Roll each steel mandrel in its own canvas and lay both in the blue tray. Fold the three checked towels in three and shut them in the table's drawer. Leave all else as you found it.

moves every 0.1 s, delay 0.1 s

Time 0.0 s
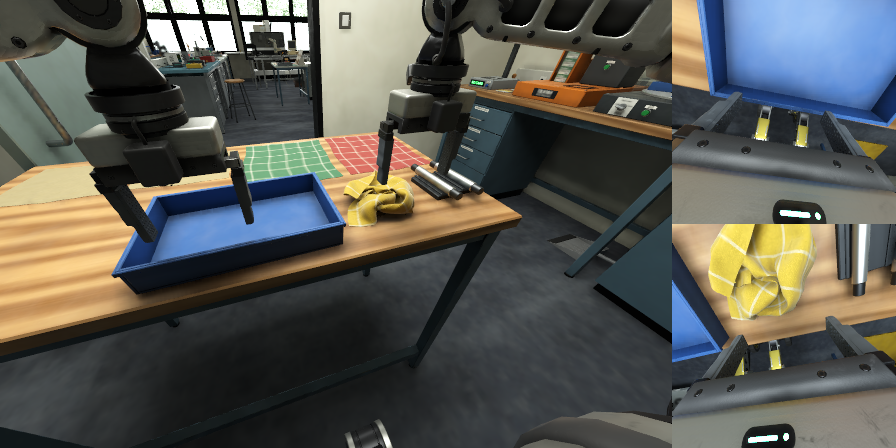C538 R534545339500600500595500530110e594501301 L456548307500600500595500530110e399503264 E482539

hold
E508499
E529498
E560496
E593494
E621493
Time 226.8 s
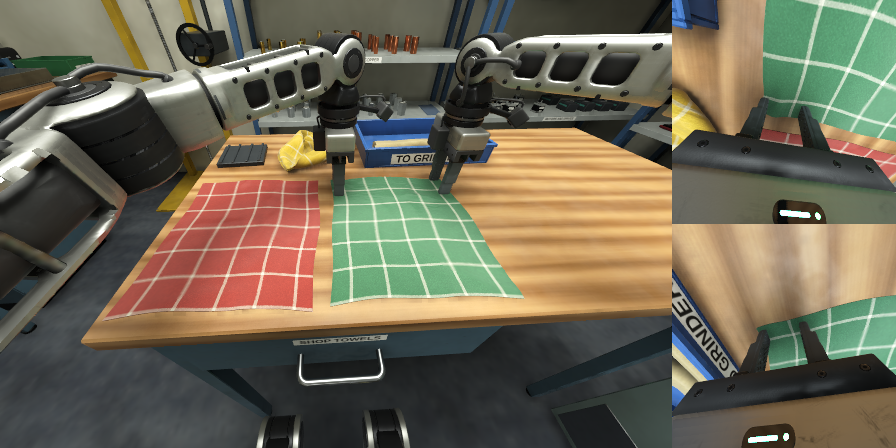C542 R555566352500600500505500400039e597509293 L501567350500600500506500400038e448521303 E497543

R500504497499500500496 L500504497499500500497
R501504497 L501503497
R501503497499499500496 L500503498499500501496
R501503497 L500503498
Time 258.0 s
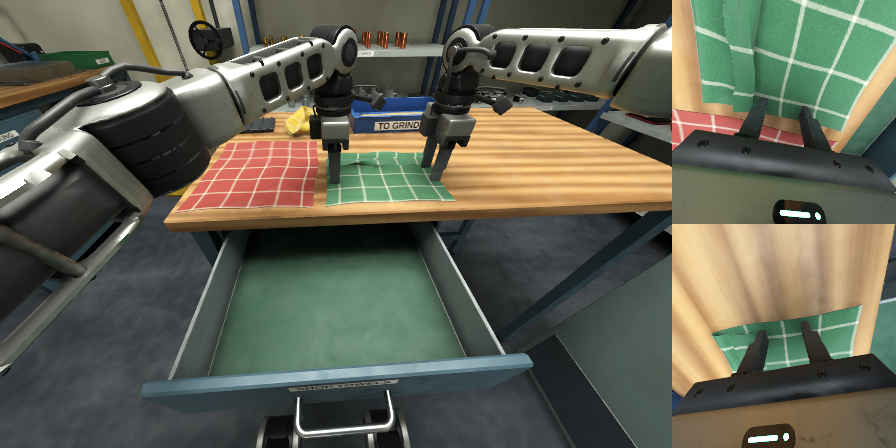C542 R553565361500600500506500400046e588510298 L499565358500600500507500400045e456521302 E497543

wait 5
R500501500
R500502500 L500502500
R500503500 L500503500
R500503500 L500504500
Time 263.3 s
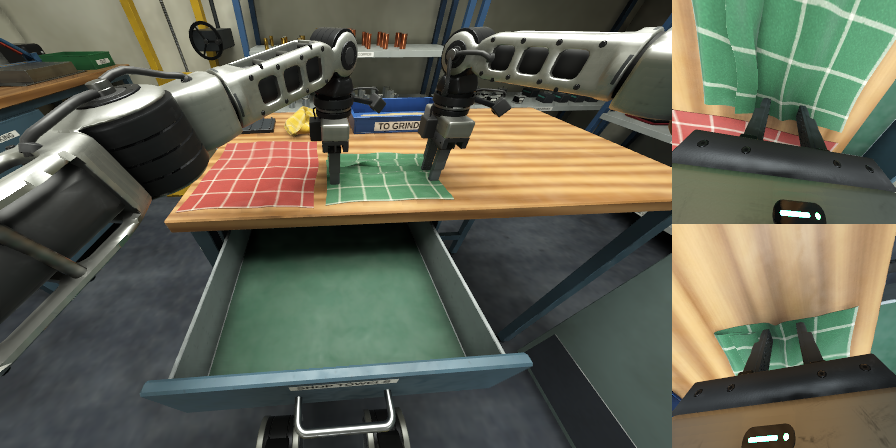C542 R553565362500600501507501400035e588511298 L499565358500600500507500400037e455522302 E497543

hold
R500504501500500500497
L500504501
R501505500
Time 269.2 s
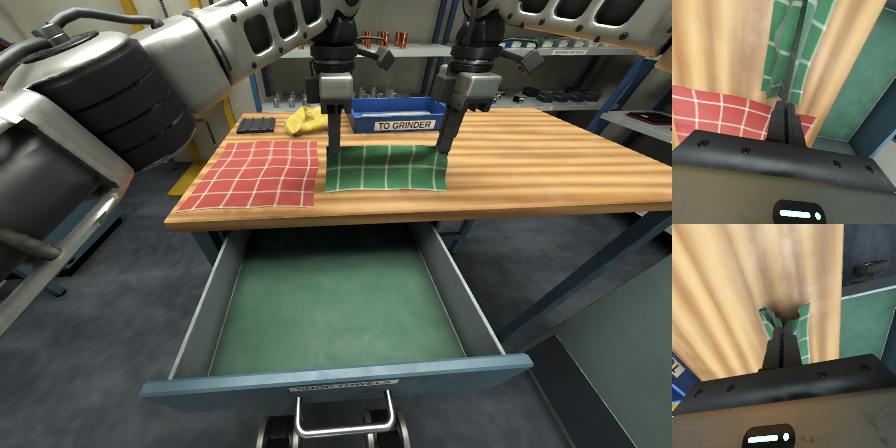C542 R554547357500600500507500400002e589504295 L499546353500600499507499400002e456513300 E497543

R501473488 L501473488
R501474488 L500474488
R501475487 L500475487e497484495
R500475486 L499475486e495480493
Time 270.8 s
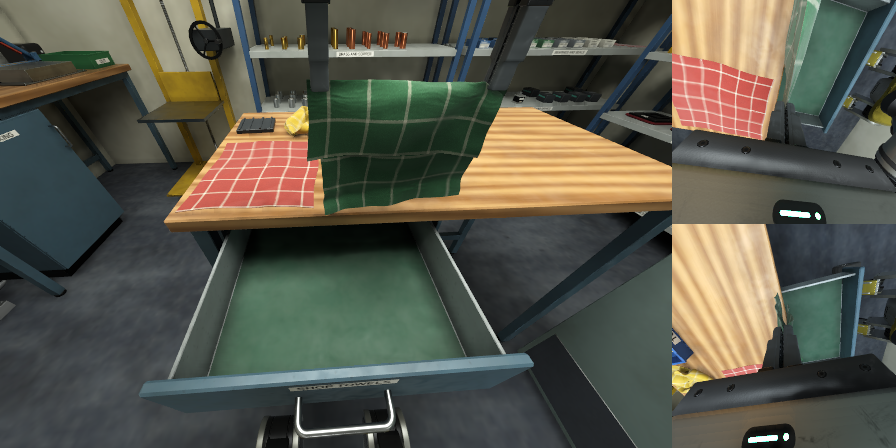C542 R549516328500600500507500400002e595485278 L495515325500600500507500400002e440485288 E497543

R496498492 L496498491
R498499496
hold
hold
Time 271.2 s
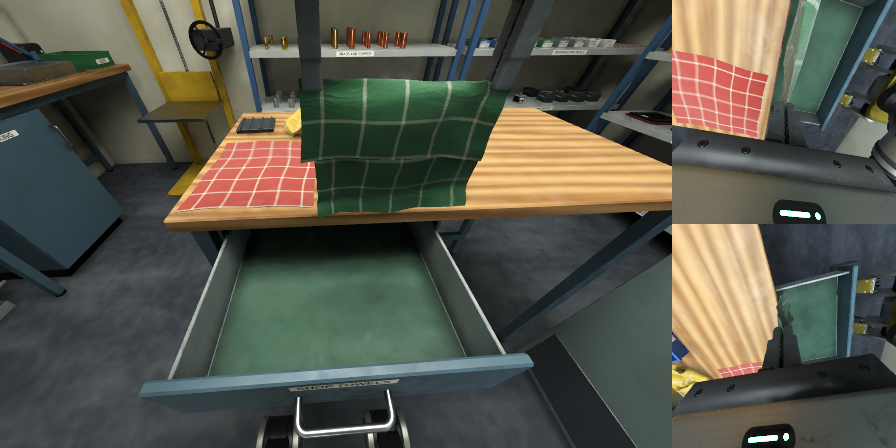C542 R548515325500600500507500400002e595484277 L494515322500600499507499400002e436484286 E497543

L500500500
hold
hold
hold
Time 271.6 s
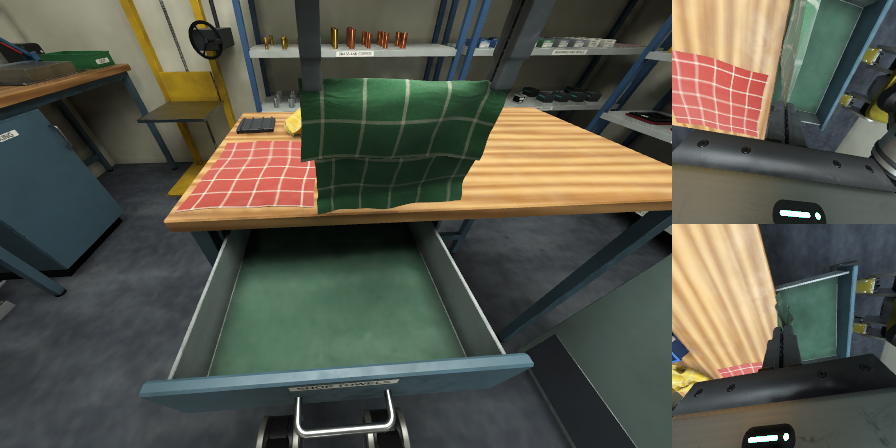C542 R548515325500600500507500400002e595484277 L494515322500600499507499400002e436484286 E497543

hold
hold
hold
hold
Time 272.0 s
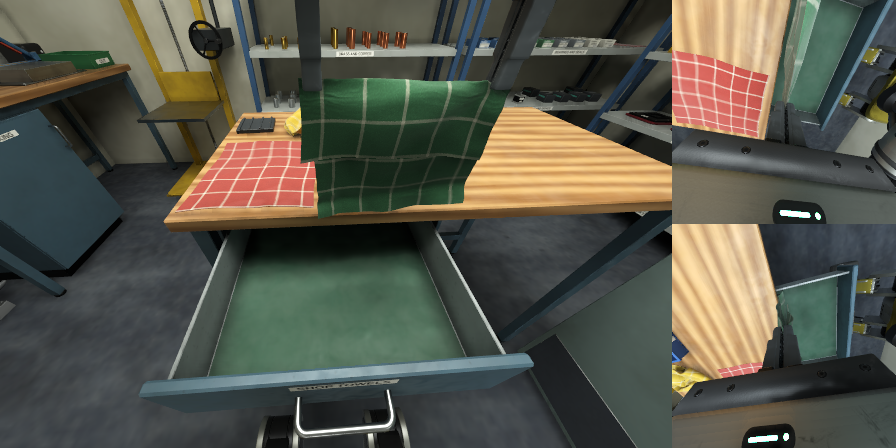C542 R548515325500600500507500400002e595484277 L494515322500600499507499400002e436484286 E497543

hold
hold
hold
hold
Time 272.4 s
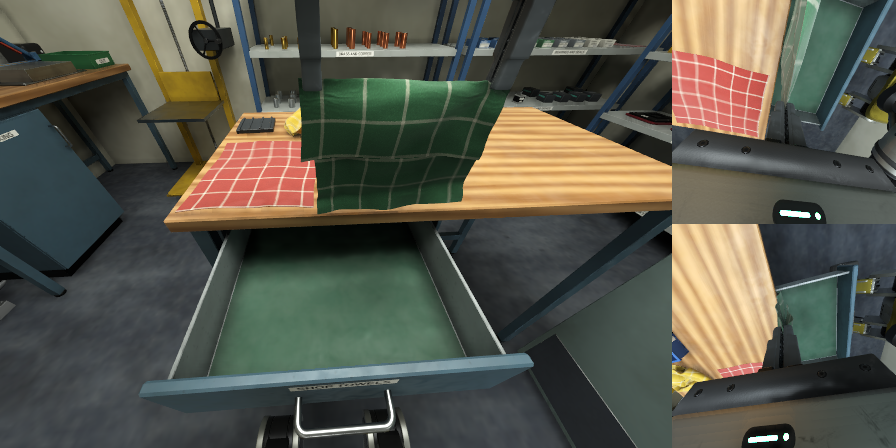C542 R548515325500600500507500400002e595484277 L494515322500600499507499400002e436484286 E497543

hold
hold
hold
hold
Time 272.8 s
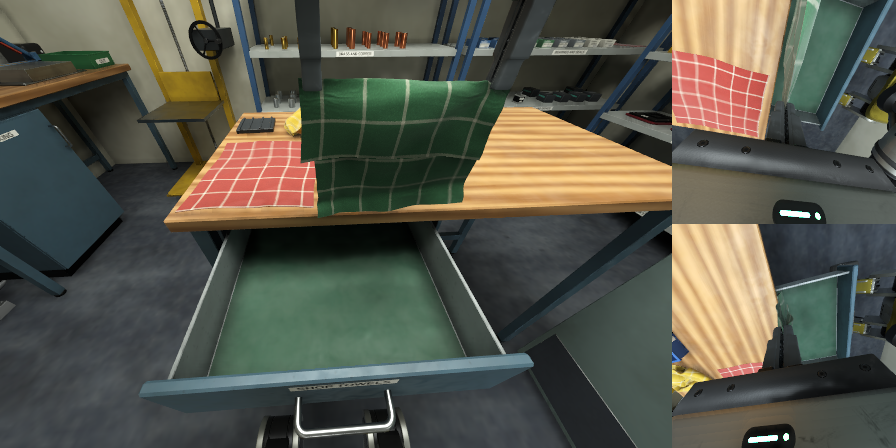C542 R548515325500600500507500400002e595484277 L494515322500600499507499400002e436484286 E497543

hold
hold
hold
hold
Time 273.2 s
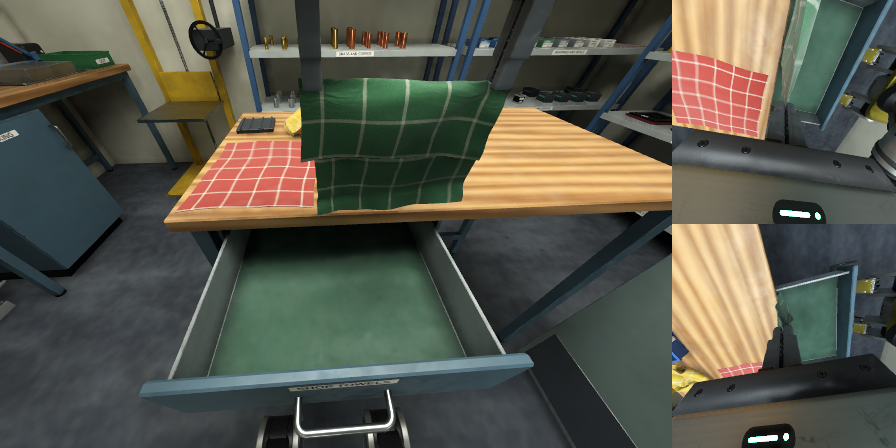C542 R548515325500600500507500400002e595484277 L494515322500600499507499400002e436484286 E497543

hold
hold
hold
hold
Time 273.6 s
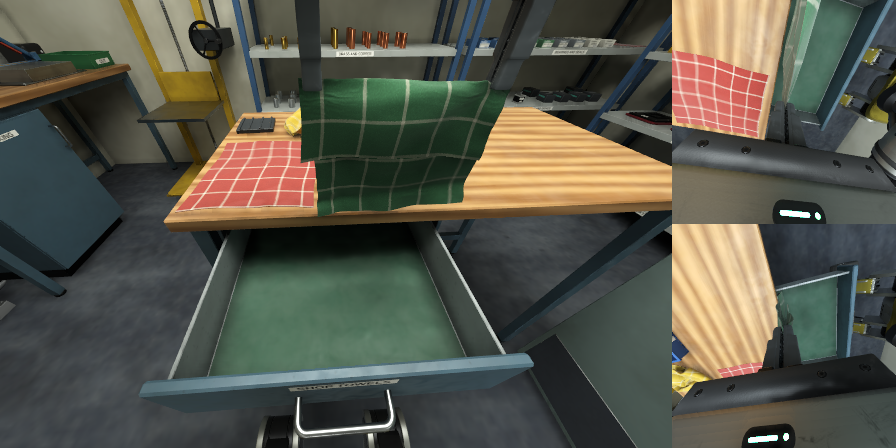C542 R548515325500600500507500400002e595484277 L494515322500600499507499400002e436484286 E497543

hold
R498502495 L497502495
R495505488 L494505488
R491508479 L491508479
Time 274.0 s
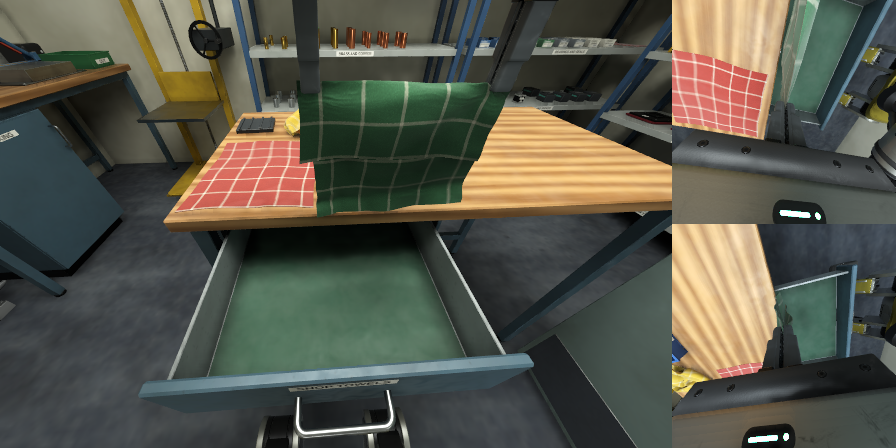C542 R547516324500600499506500400002e596484277 L493515320500600499507499400002e435484286 E497543

R488512473 L488512472
R487515469 L487515468e472499491
R487516467 L486516467
R488517470e506498491 L488517470
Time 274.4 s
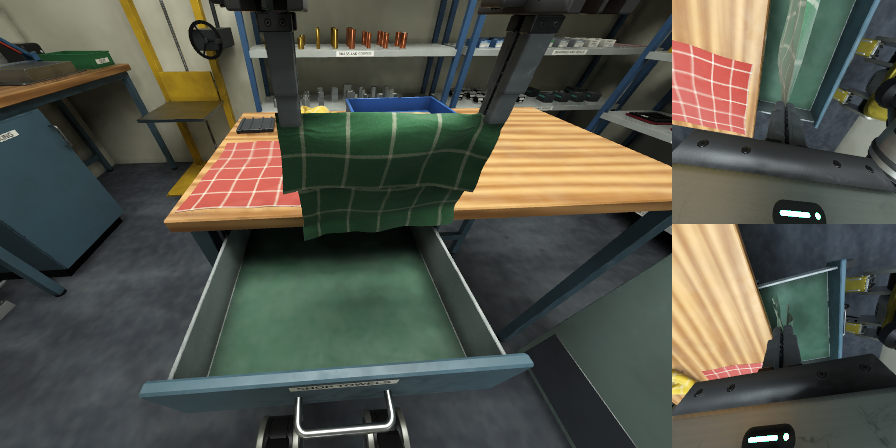C542 R541522310500600500507500400002e600485273 L487522307500600500507500400002e422484282 E497543

R490518474 L490517475
R493518479 L493518480
R496518483 L495518483
R497519486 L496520485
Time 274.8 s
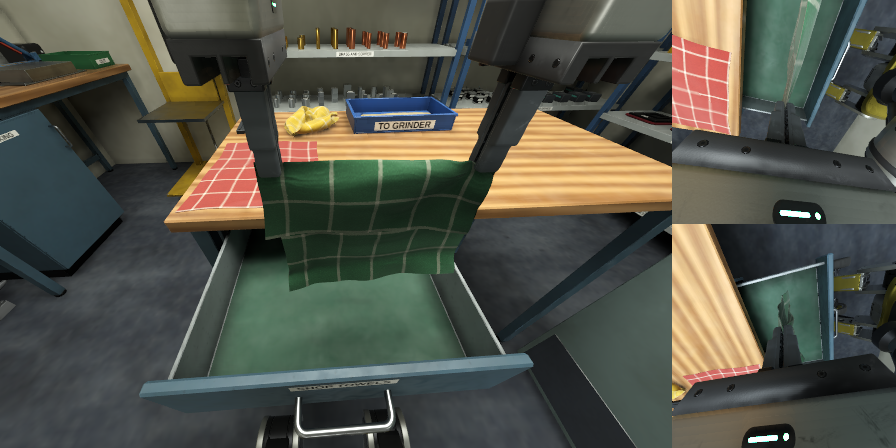C542 R538529301500600500506500400002e602485271 L484529298500600500507500400002e416486281 E497543

R496521487 L496521486
R497522488 L497521488e493504499
R498521490 L497521490e495503499
R499520493 L498520493
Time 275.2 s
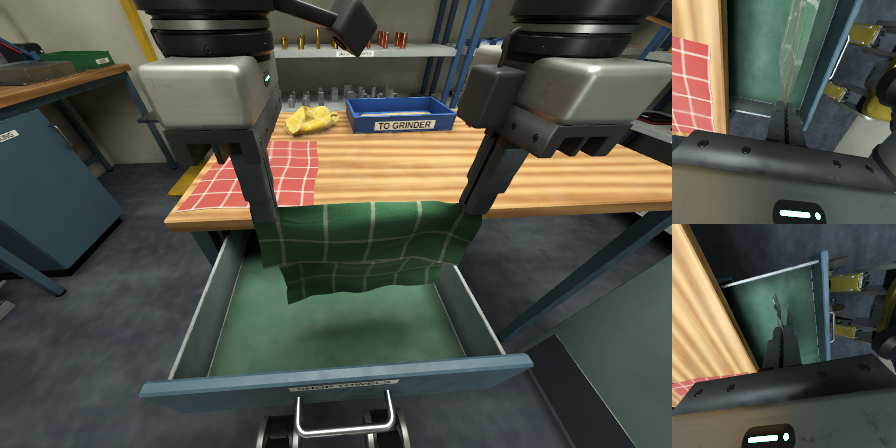C542 R537539295500600500507500400002e604488271 L483539292500600499507499400002e412488280 E497543

R499519495 L499519496
R499517498 L499518498
R500516500e499501502 L499516500
R500515502 L500514502
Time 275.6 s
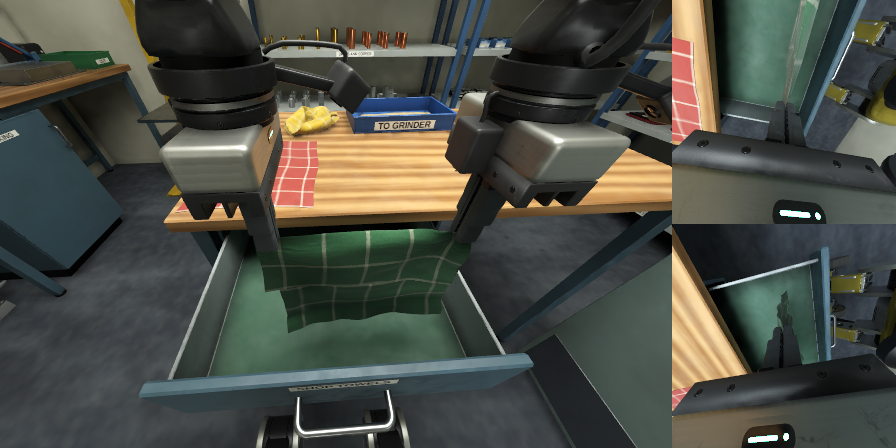C542 R536546294500600499507499400002e605489272 L482546291500600499507499400002e411491281 E497543

R500514502 L500514502
R500514503 L500514502
R500514503 L499514503
R500514506 L499514506
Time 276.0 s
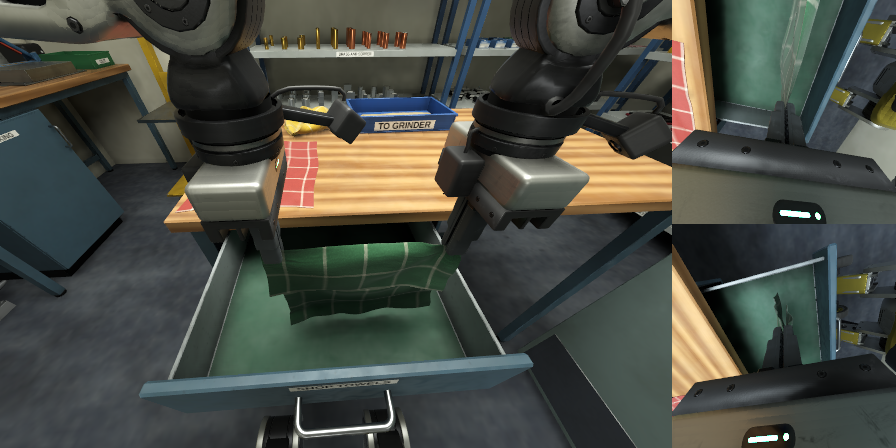C542 R536553295500600500507500400002e605491274 L482553292500600499507499400002e411494284 E497543

R500513509 L499514509
R499513512 L499513512
R499513514 L499513514e502505504
R499513515 L499513516e502505504
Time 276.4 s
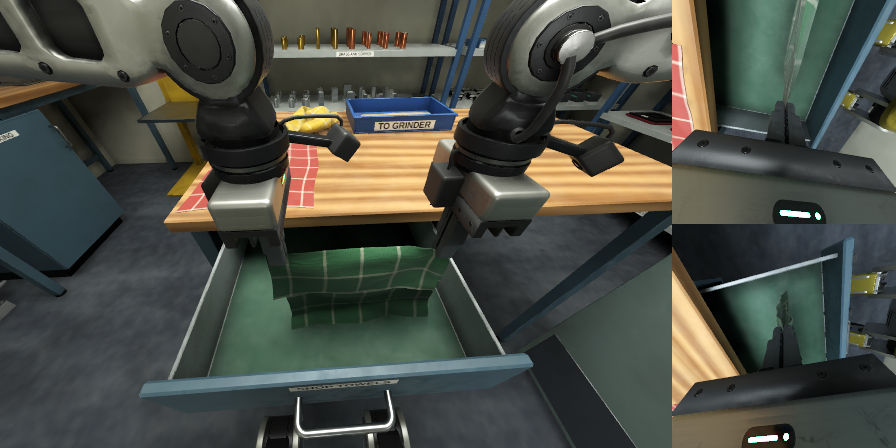C542 R536559300500600499507499400002e603493278 L482559297500600499507499400002e411497286 E497543

R500514516 L499513516e503507505
R499514515 L499514515e502508505
R499514515 L499514514
R500514514 L499514514
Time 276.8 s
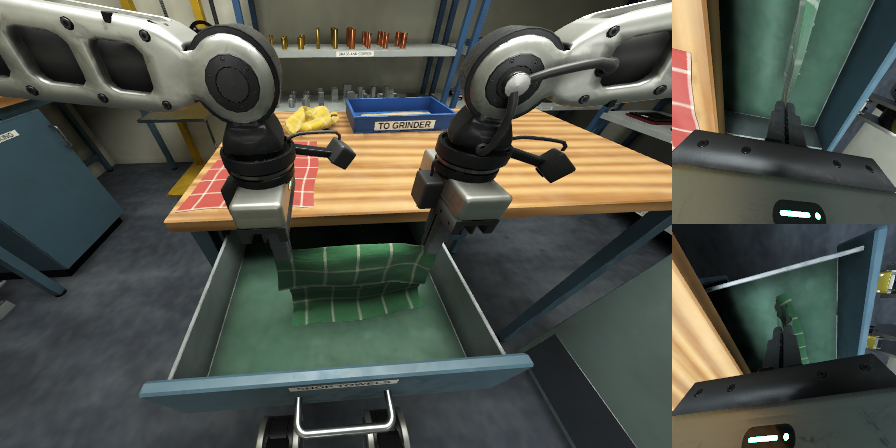C542 R535565307500600499507499400002e601496282 L481565303500600499507499400002e412500288 E497543

R500514514 L499514514
R499514514 L498514514
R499513514 L498513514
R499513515e492502508 L499512514
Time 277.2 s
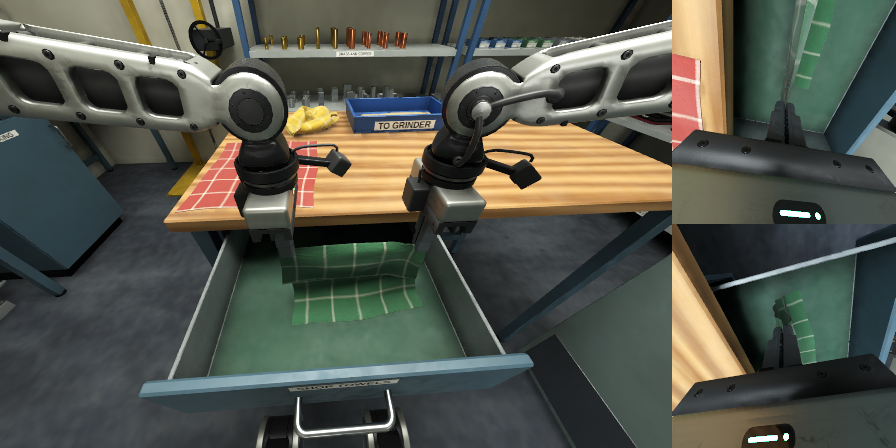C542 R535571313500600499507499400002e599499285 L481571309500600499507499400002e412504290 E497543

R499513515 L499512515
R499511515 L499512515
R500511514 L499512514
R500509511 L499509512
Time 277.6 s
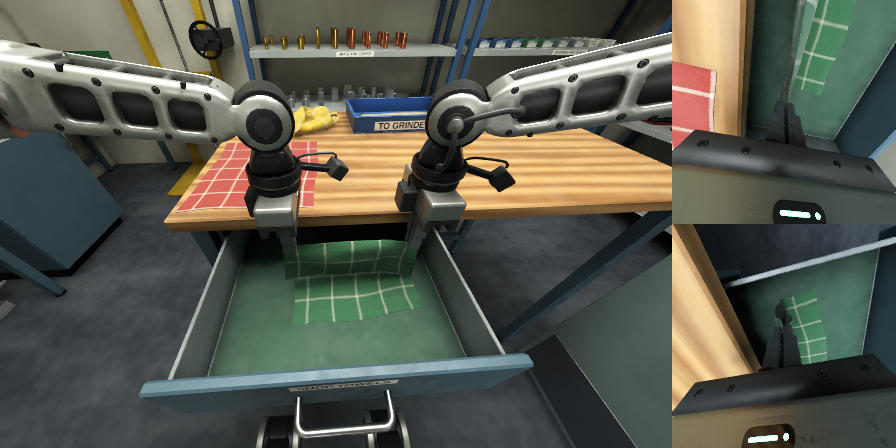C542 R535576319500600499507499400002e597500289 L480576316500600499507499400002e414508292 E497543

R500506507 L499506508
R500502504
L500500501
hold
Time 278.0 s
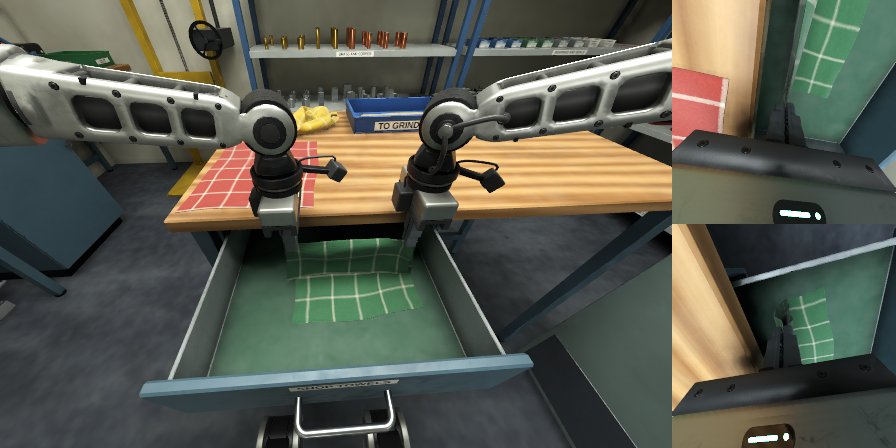C542 R535578321500600500507500400002e596501290 L480578318500600499507499400002e414509293 E497543

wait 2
R500500500
hold
R500502497 L500501497
R500504494 L500503494
R501505491 L500505491
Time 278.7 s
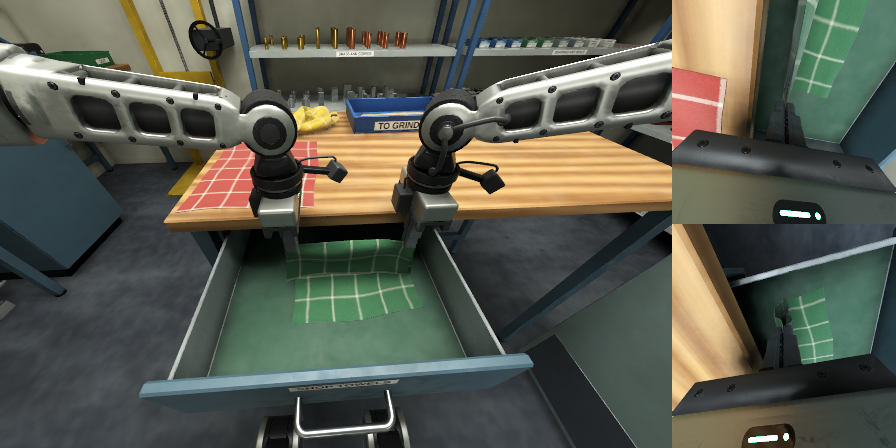C542 R534579320500600499507500400002e596501290 L480578317500600499507499400002e414509293 E497543

R501506489 L500506488e499498499
R501508489 L501507488
R501509489501500499500 L501507488501500500500
R501510490502500500500 L501510489502500500500
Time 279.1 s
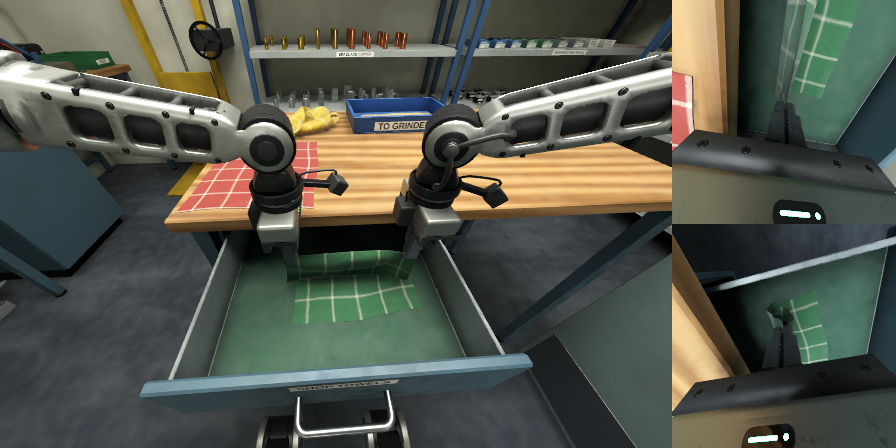C542 R535582316500600500506500400002e597502289 L481581312500600500507500400002e413509293 E497543

R501511490502500500500 L501511489503500500500
R502511490502500500500 L501511489503500501500
R502511490503500500500 L501511489
R502510490503500500500 L501511489502500500500
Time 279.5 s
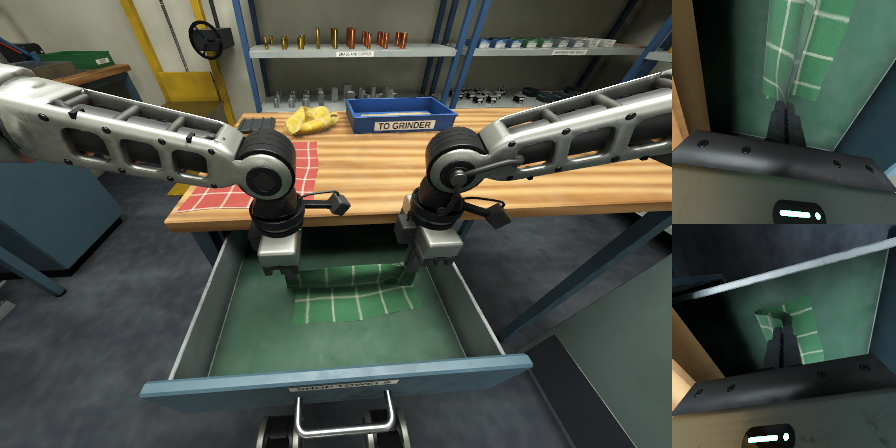C542 R535586312500600503507503400002e598503289 L481585307499600504507504400002e413510293 E497543

R501510491503500500500 L501511489503500500500
R501511491e504510501 L501510489503500500500
R501511491502500500500e506513501 L501510490502500500500e504500501
R501510492502500500500 L501510490502500500500
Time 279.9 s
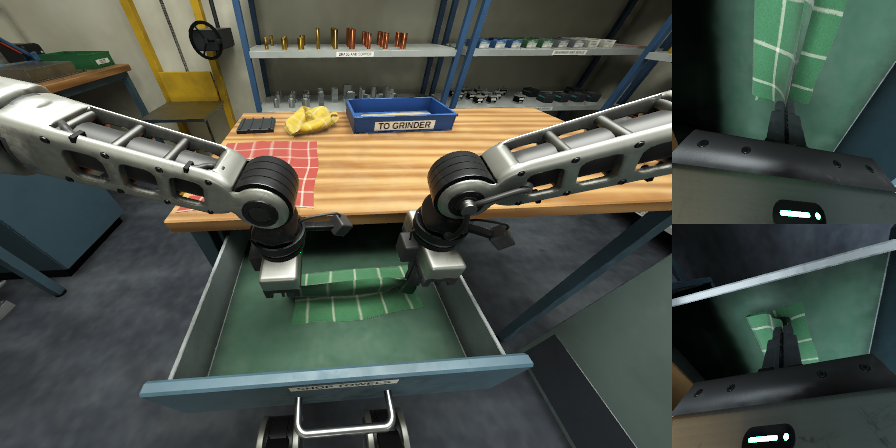C542 R536591307500600507506507400002e600505289 L482590303499600507507507400002e414511294 E497543

R501508492503500500500 L501510490502500500500
R501509491503500500500 L501510491503500500500
R502510492503500500500e504510501 L501510491503500501500
R502510492503500500500e505513501 L501510491503500501500
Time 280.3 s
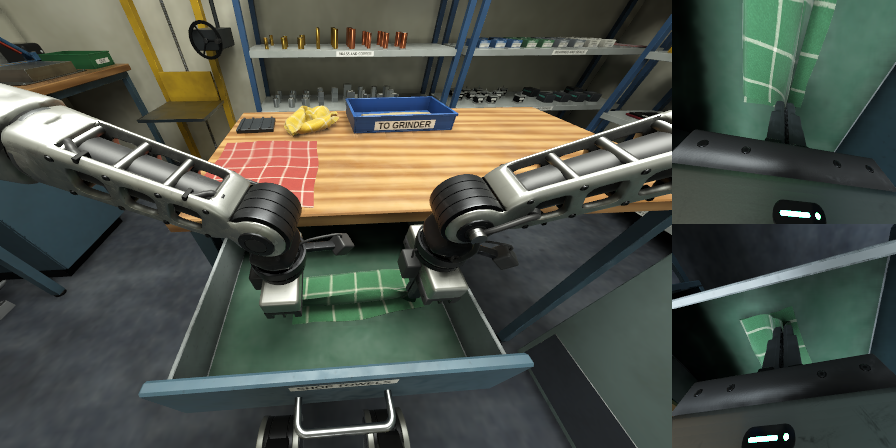C542 R536595304500599511507511401002e601508289 L482594299499599511507511401002e416511295 E497543

R501509492e503512502 L501509491503500500500
R500506494502500500500 L500507493
R500504496 L500505496501500500500
R501503498501500500500 L500503498
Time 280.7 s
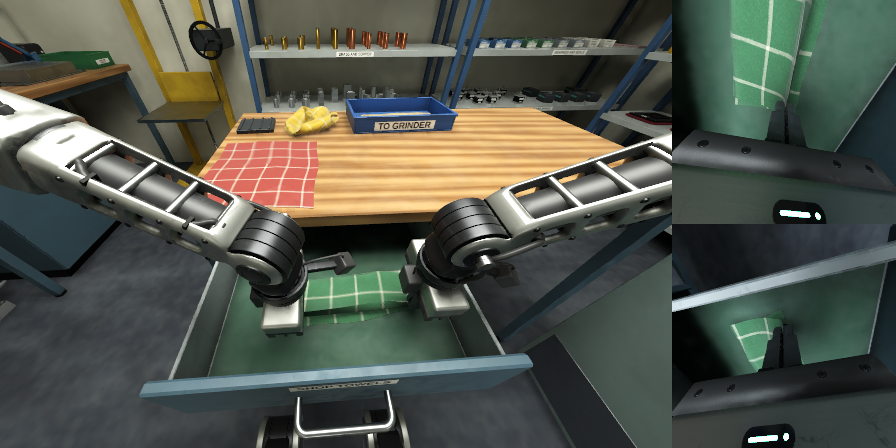C542 R536598301499599514506514401002e602513290 L483598295499599514507514401002e418513296 E497543

hold
hold
hold
R500500500500500500510 L500500500501500500510
R500500500500500500507 L500500500501500500507
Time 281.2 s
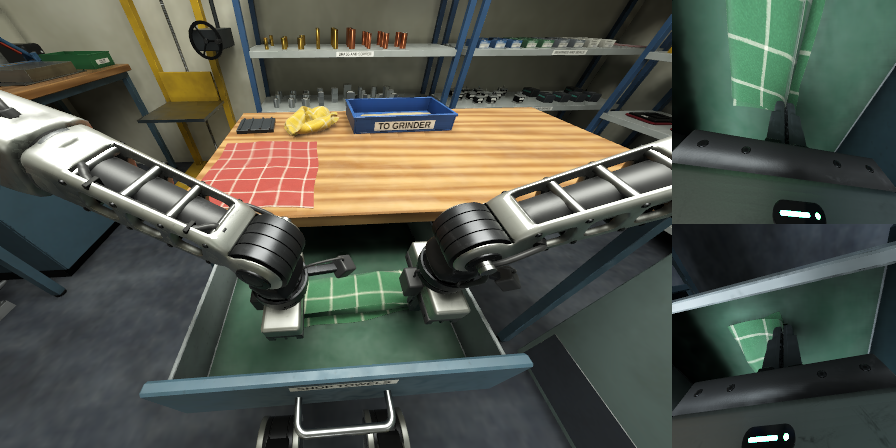C542 R537599301499599515507515401002e602513290 L483598295499599514507514401002e418513296 E497543

hold
R500500500500500500497
L500500500500500500497
R500500500500500500506
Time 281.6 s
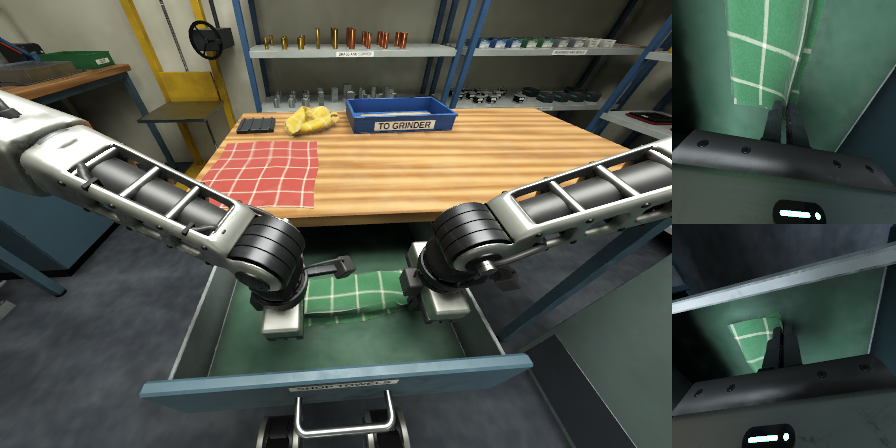C542 R537599301499599515507515401003e602513290 L483598295499599515507515401008e419513296 E497543

L500500500500500500506
hold
hold
hold
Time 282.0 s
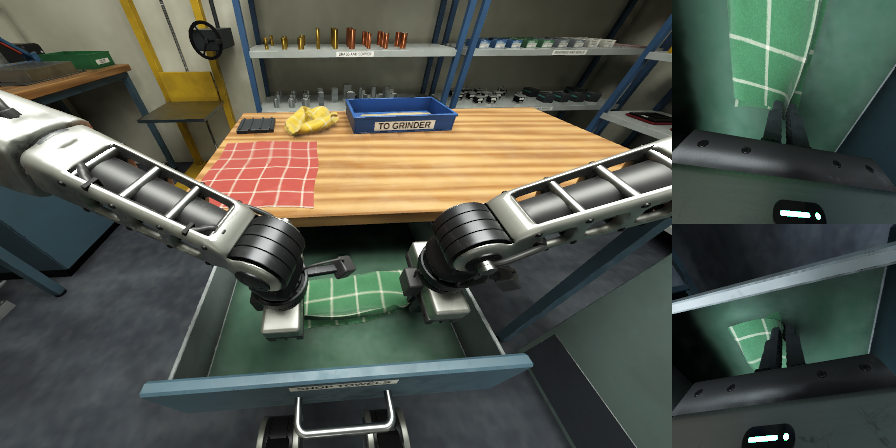C542 R537599301499599515506515401008e602513290 L483598295499599515507515401008e419513296 E497543

R500500499500500500508 L500500499500500500508
R500501499
R500500497 L500499497499500500500
R500497495499500500500 L500497495
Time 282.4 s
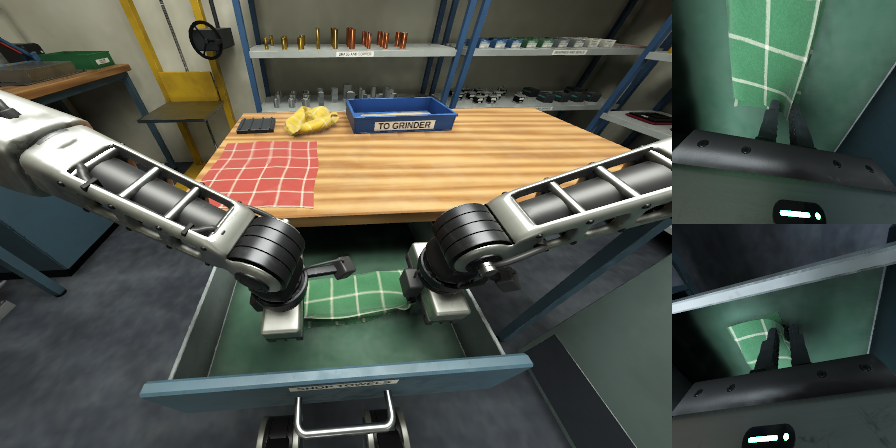C542 R537599300499599515507515401016e602514290 L483598294499599515507515401016e419513296 E497543

R500493494 L500494494498500500500
R501490494498500500500 L501491494497500500500
R500486495496500500505 L500486495497500500505
R499481497495500500500 L500481498496500500500
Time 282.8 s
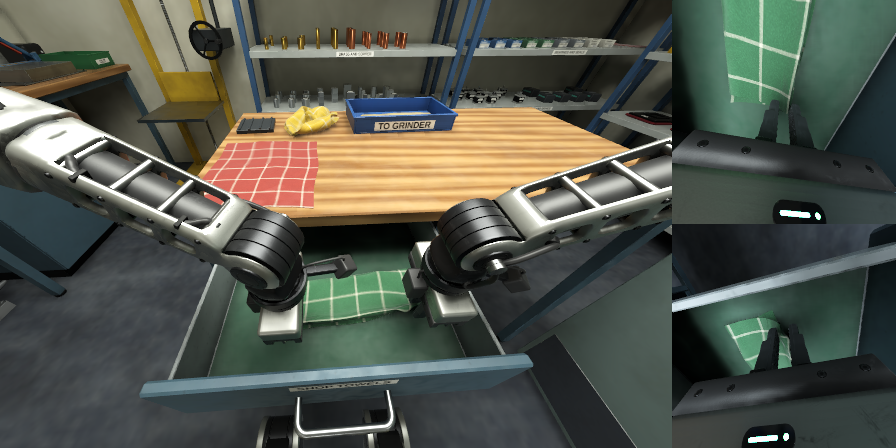C542 R537595297499599511507511401021e603512288 L483594292499599511507511401021e418511295 E497543

R499476499496500499503 L499476501495500500503
R498471500496500499500 L498471502495500500500
R496467502495500500504 L496467503496500500504
R494463504496500500500e498482493 L494463506496500500500e487484487
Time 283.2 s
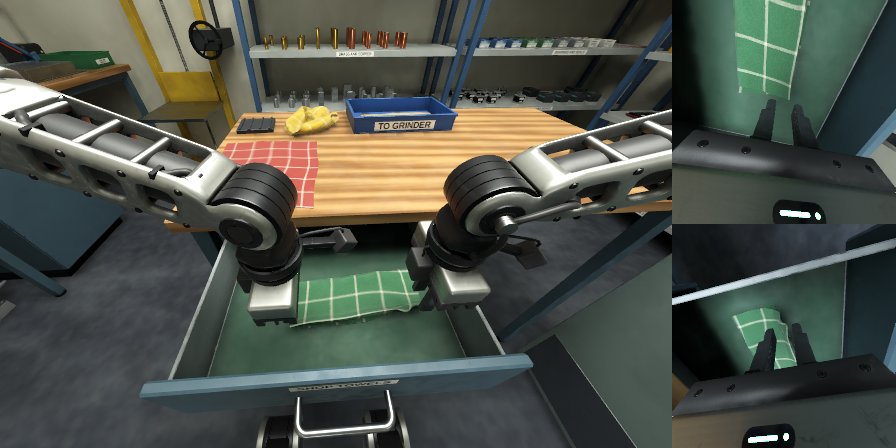C542 R536582297500600505507505400028e604506285 L482582292499600505507505400028e413506292 E497543

R492459507497500500504e493479495 L492459510497500500505e486483485
R488456510497500499500 L489457512497500500500e486486485
R485460513497500500504 L486460515498500500503e485490485
R483467515498500500500 L484467518498500500500e486494487
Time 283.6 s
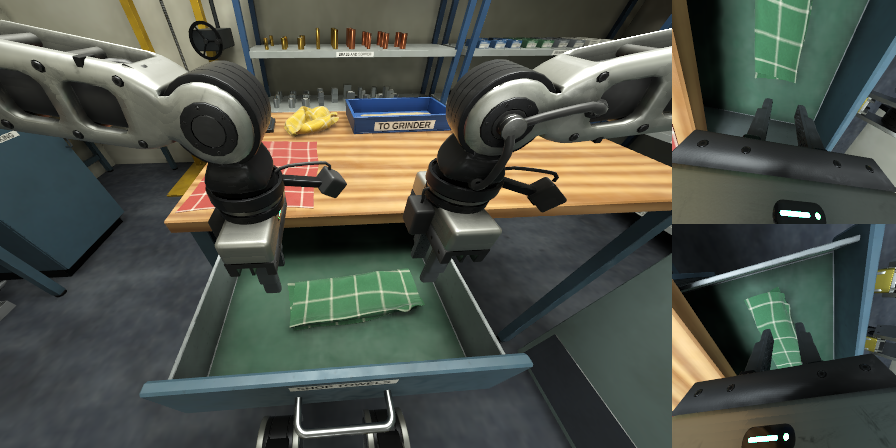C542 R532566301500600501507501400036e602499284 L478566297500600500507500400036e408501287 E497543

R480476518499500500503 L481476521499500500504e487498490
R477484522 L478484524e487502492
R473490527500500500504 L473489528500500500503e486505492
R469493531 L469492532e486507492
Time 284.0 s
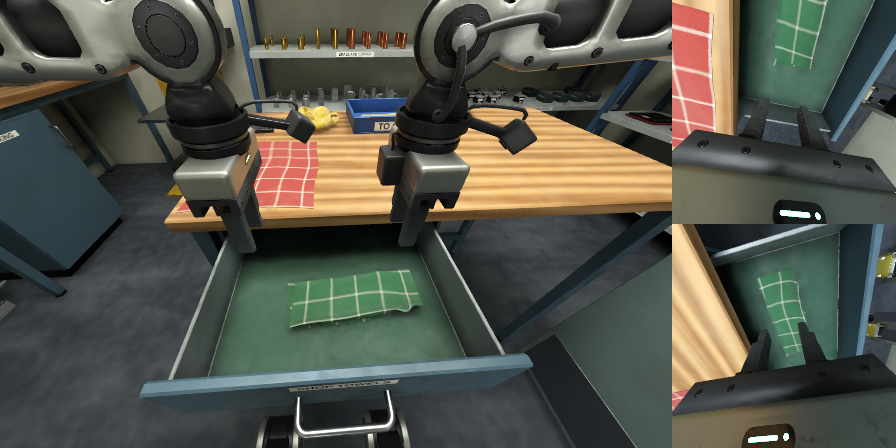C542 R523557309500600499507499400043e593494288 L469556306500600499506499400043e402500282 E497543

R465494535 L466494535e488507493
R464494537 L464495536
R466496537501500500503 L466496536500500501503
R469498535 L469497534
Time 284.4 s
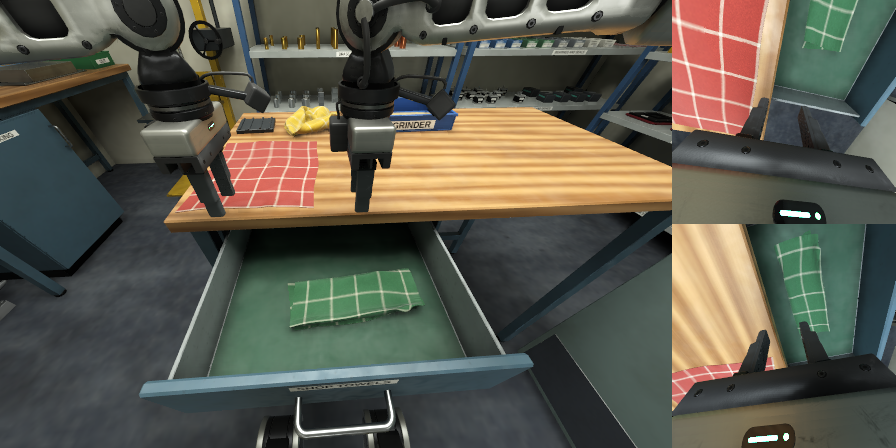C542 R508554324500600499507499400046e576494296 L454553321500600499506499400046e397503279 E497543

R472500534 L472499533
R475503533 L474503532
R476506533 L477506533e505504506
R477508534 L478508533e507504508
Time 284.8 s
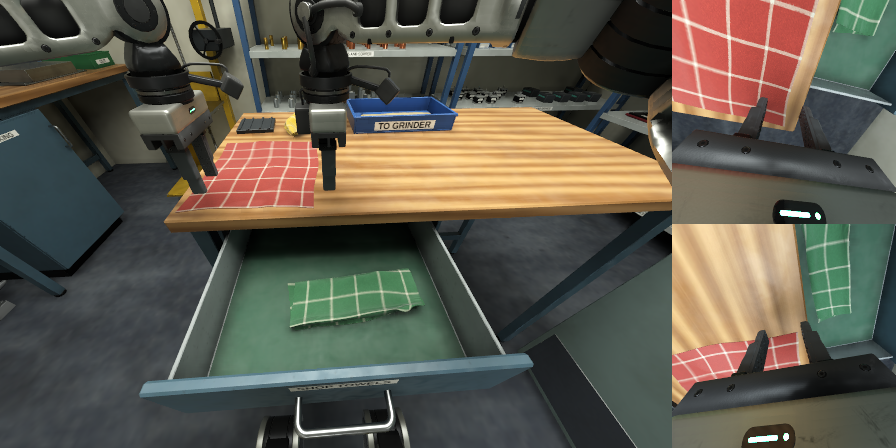C542 R495555340500600499507499400046e555500302 L441554337500600498506498400046e398507281 E497543

R479510532 L479509532e508506509
R481511530 L481510528e509507510
R485509524 L485509523e508506508
R490506517 L489507516
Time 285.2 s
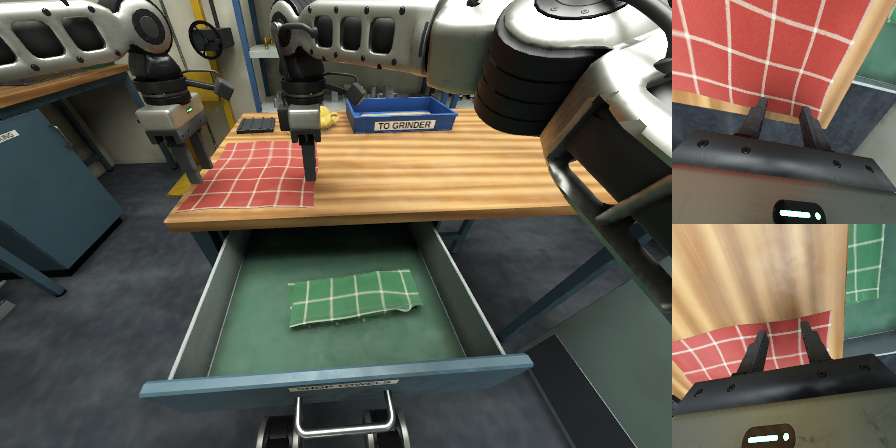C542 R487558352500600499507499400046e542506303 L434558348500600499506499400046e401509284 E497543

R495504510 L494504509
hold
R500500501 L500500501
hold
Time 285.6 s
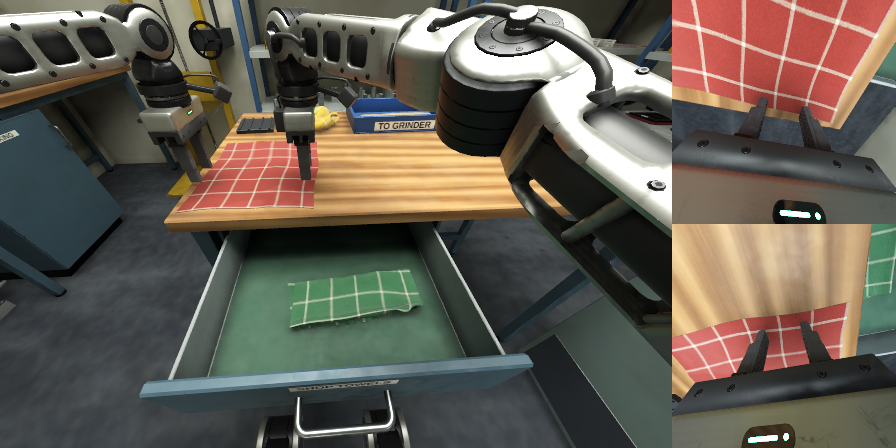C542 R485560355500600499507499400046e533511302 L432559352500600499506499400046e403510287 E497543

hold
R500502501 L500503501
R500505502500501500500 L499506503500500500503
R501509502500502500500 L498509504
R501511502500502500500 L498510505
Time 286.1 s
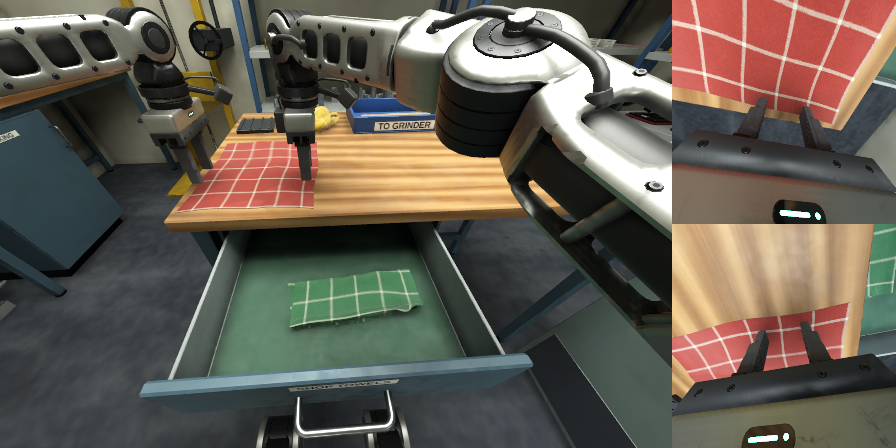C542 R485561356500600499506499400046e533512303 L431561352500600499506499400049e403511287 E497543

R501510502500502500500 L499509504
R500508501 L499507503
R500504501500501500500
L500501501
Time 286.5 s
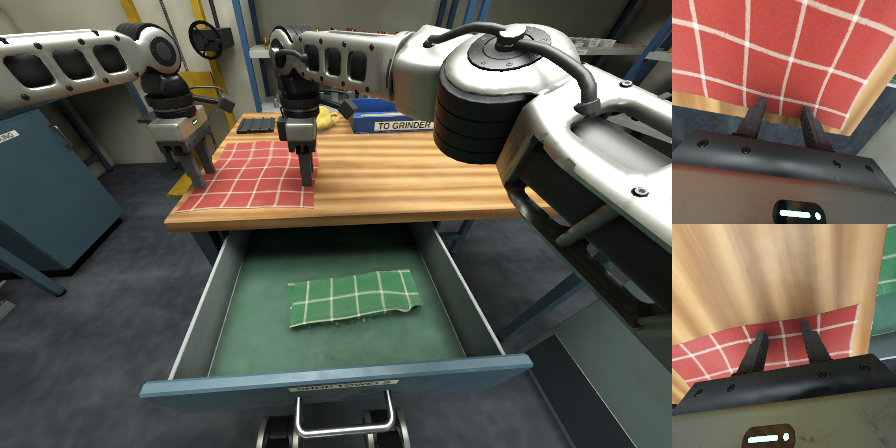C542 R485565356500600499503499400046e534513303 L431564354500600499506499400049e403513288 E497543

hold
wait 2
R500501500 L501501500
R500502500 L500502500
R500503500 L500503500
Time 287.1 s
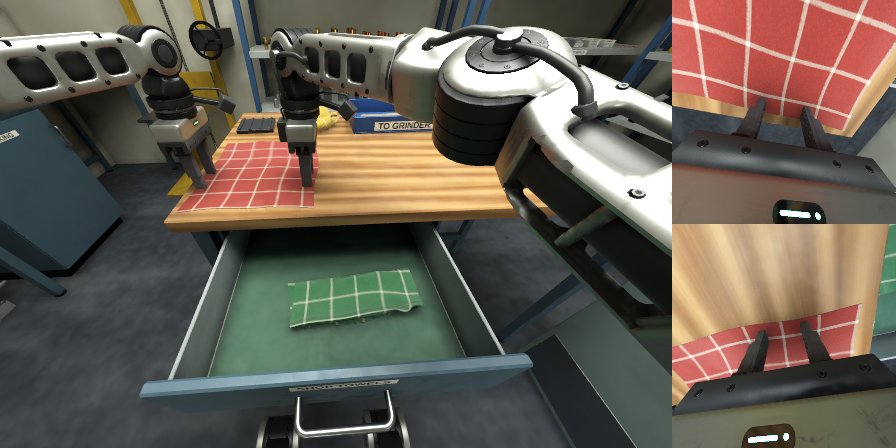C542 R485565356500600499503499400046e534513303 L431565354500600499506499400049e404513288 E497543

hold
R500504500 L500502500
R500504500500500500497 L500503500500500500495
hold
